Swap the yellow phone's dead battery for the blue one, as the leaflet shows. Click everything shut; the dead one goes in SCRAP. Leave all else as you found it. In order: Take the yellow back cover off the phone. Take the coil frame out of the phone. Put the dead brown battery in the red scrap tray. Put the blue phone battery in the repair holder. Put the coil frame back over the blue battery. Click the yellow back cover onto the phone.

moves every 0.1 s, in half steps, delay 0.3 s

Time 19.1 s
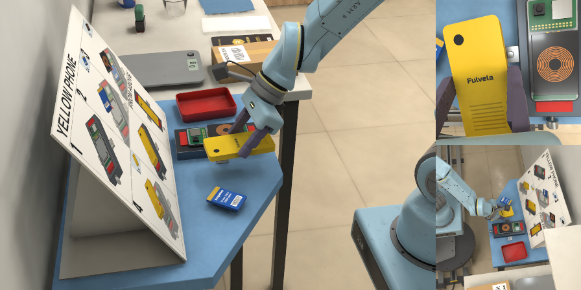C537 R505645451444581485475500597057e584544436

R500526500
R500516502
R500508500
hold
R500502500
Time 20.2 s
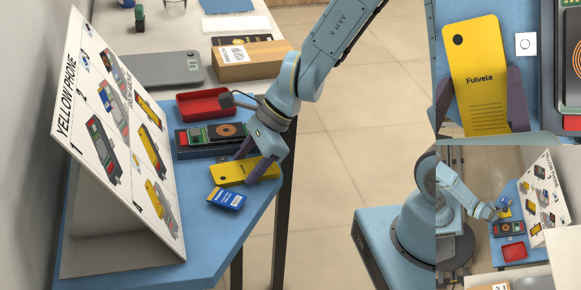C537 R507656448444581484473500596064e577546442

R500500500
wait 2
R500486502
R499470504
R496454509
R495444513
R490444531500504500500
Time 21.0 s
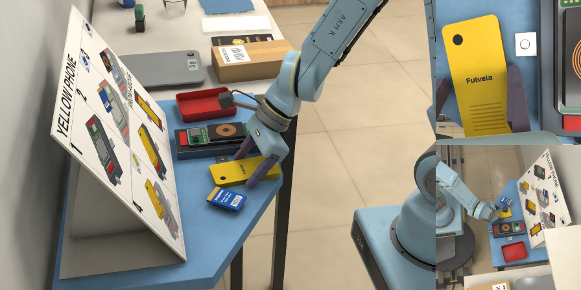C537 R507655448444581484473500596066e578545442

R480454560500510500500
R472472580498514502494
R471492582500516502500
R474500569500514502500
R482502549500508502500
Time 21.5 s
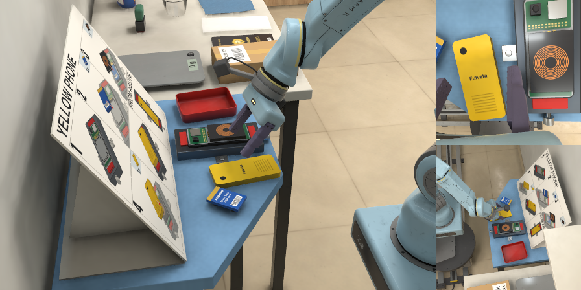C537 R504642456443581486477500597066e585543436

R492500528500504502500
R496500511
hold
hold
hold
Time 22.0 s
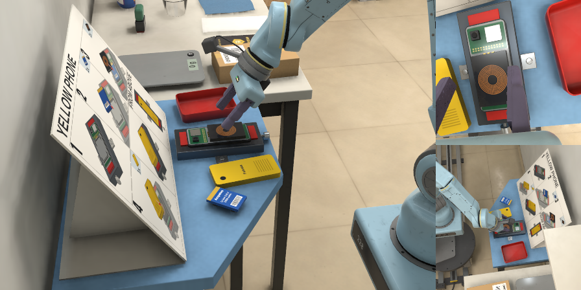C537 R499641472441580492487500599060e580545443

R502514500
R504526499
R506530499
R505528497
R503524495
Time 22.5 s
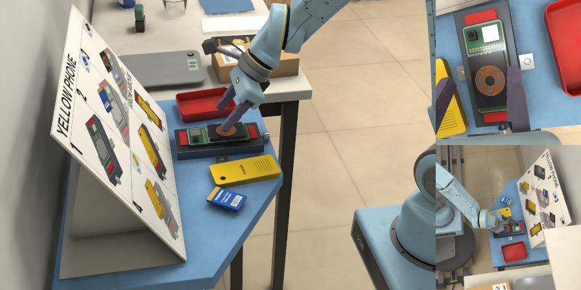C537 R499643472441580492487500599060e580546444

R501520494
R501512496
hold
hold
hold
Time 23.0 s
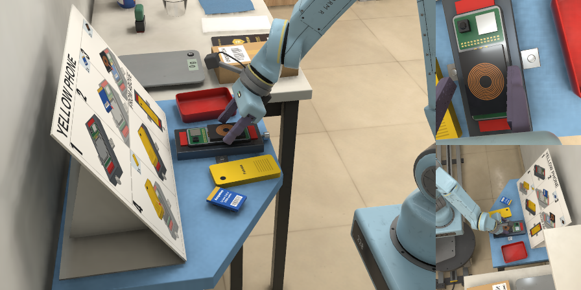C537 R499649471441580492487500599060e577547448

R500500500500500500460
R500500500500500500460
R500500500500500500460
R500500500500500500460
R500500502500500500490
R500500502500500500490
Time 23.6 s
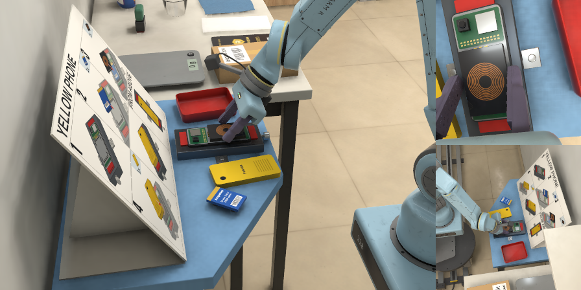C537 R500650470441580492486500599048e577547448

R500496502500500500490
R500492502
R500488502
R500484502
R500480498
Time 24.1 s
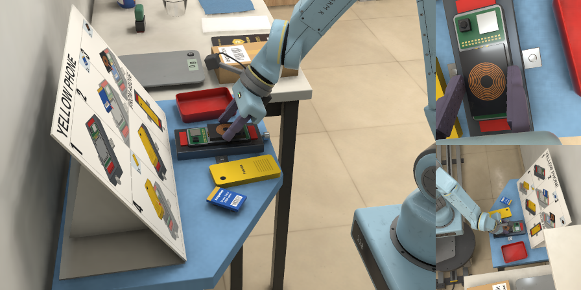C537 R500649470441580491486501599047e577547448

R500480498
R500486500
hold
R500498500
hold
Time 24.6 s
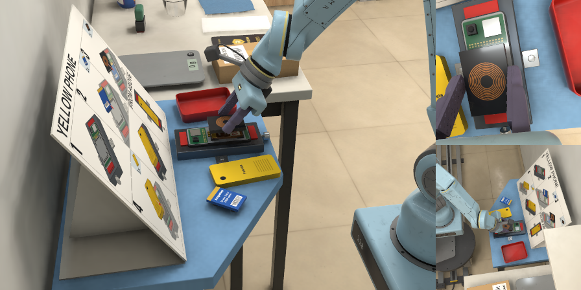C537 R500645471441580492486500599047e579546445

hold
R502498489
R507496476
R517494453500496500500
R523496436500492500500
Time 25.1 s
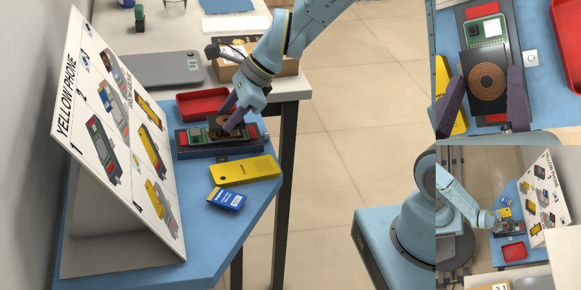C537 R500644471441580492486500599047e580546444

R528500422500486500500
R527508418498482500500
R521528436498486500500
R513546458498492498500
R506544480
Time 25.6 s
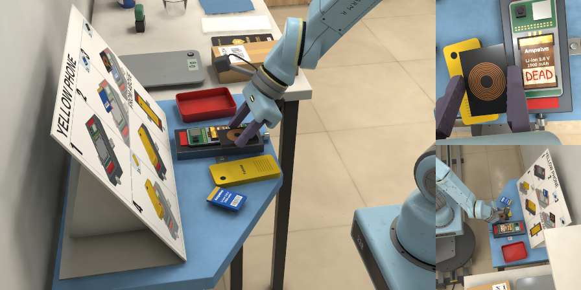C537 R505643455441580487479500598047e585544437

R503530493
R502520500
R500514502
hold
hold
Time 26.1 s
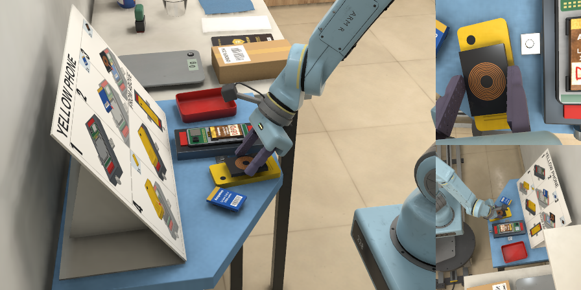C537 R508653447443580483474502596047e581544439

R500502500500500500510
R500502500500500500509
hold
hold
hold
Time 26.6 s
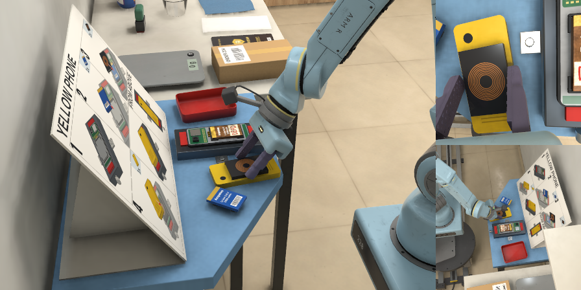C537 R508654447443580483474502596054e580545440

hold
R498490502
R497474505
R496454511
R494442518
R485450542501506504500
R472470571501514506494
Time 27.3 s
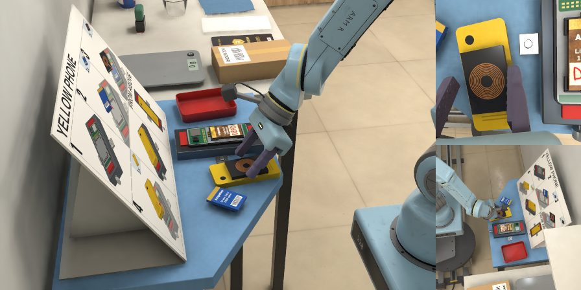C537 R507651447443580483474502596056e582544438

R468488581499516506500
R469498576499514506500e477510546
R476502560499510506500
R485500542501506504500
R492500518
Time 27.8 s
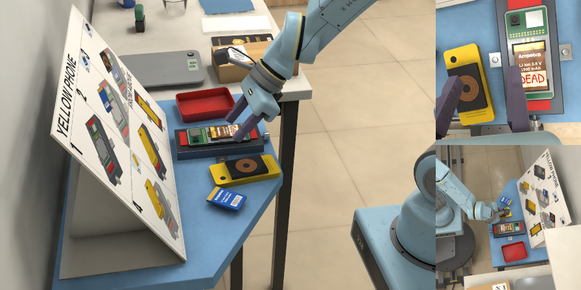C537 R502641461439578488481501598050e584544438

R497500507500502502500
hold
hold
R502512500
R504526499
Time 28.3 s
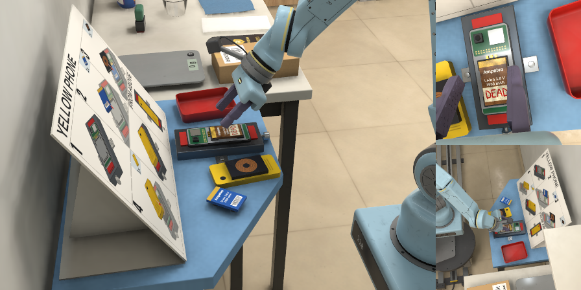C537 R498641471436576491487500599050e582545444

R506530499
R505528497500498500500
R503524495
R501520496
R501510496
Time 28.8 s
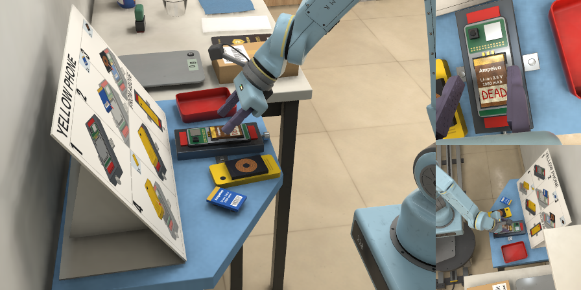C537 R499645470435576491487500599050e580546447

hold
R500502500
hold
hold
R500500500500500500460
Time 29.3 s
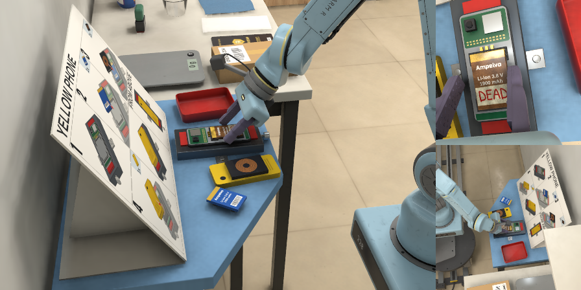C537 R500649469435576491486500599050e578547449

R500500500500500500460
R500500500500500500460
R500500500500500500462
hold
hold
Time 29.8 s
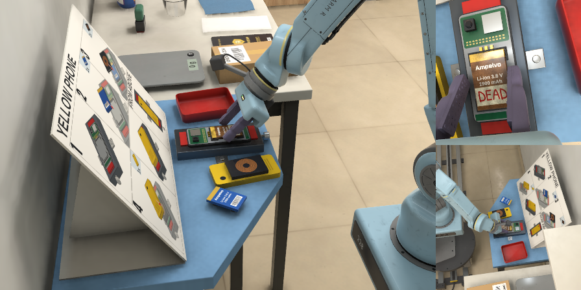C537 R500650469436576491486500599038e578547449

R500498502
R498486502
R497476507
R493472526
R485474546500496500500
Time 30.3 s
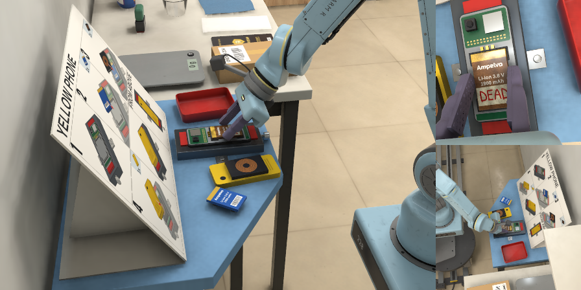C537 R500650469436576491486500599037e578547449

R477484566500494500500
R473494582500494500500
R472500588500494500500
R473500586500494500500
R476504579500494500500
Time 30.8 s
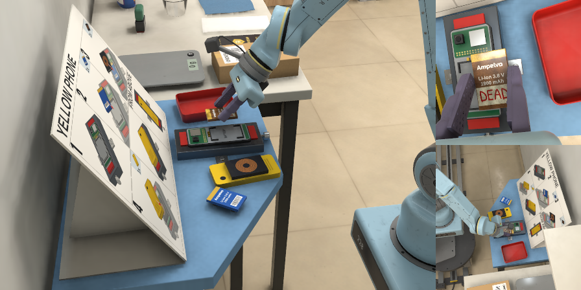C537 R497644478436576489484500599037e578547451

R479510564500494502500
R488518537
R495522515
R499514504
hold
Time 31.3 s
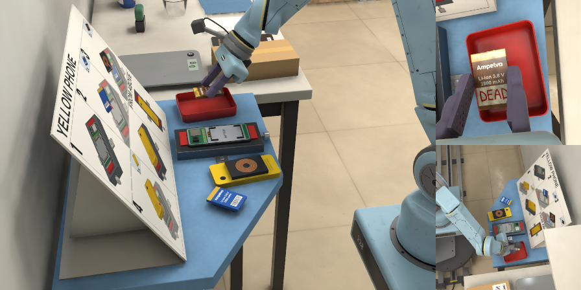C537 R490645500436576485478501598037e570555465

hold
R500500498
hold
R498506498500498500500
R495518495500496500500
R495528495e497512523
R500532498e499512525
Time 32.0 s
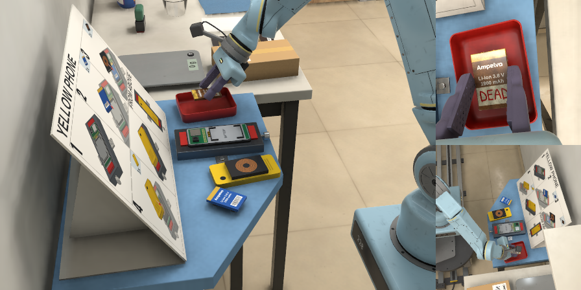C537 R489648502436576485478500597037e569556468

R502526502
R500518500
R500510500
hold
hold
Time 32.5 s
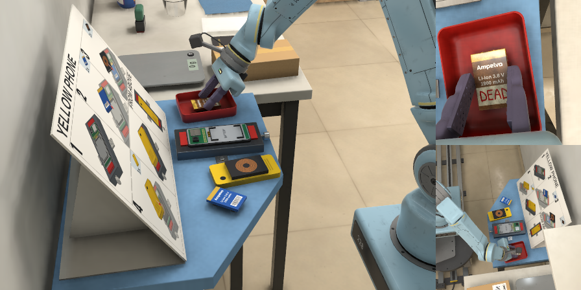C537 R489654501436575484476500597037e568559473

R500502500500498500510
R500500500500498502506
hold
hold
hold
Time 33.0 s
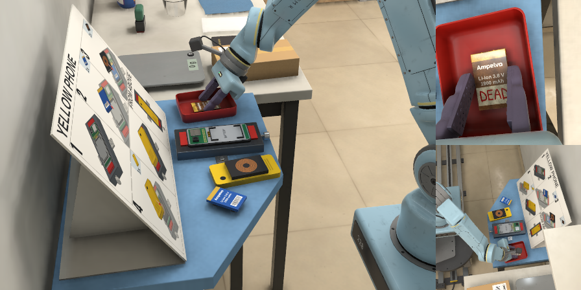C537 R489655501437575483475500597037e567560474

R500500500
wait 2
R500486500
R500470500
R499448496
R501436487500502498500
